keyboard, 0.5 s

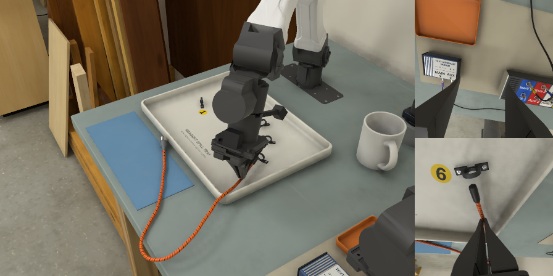R 54 604 625, -18 94 -29, 86 1 -52, 4. L 263 507 309, -1 100 2, 51 2 -86, 75. Camera 1472, -2 63 77, 100 3 0

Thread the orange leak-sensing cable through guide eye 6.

R> d3 f7 w3 x4
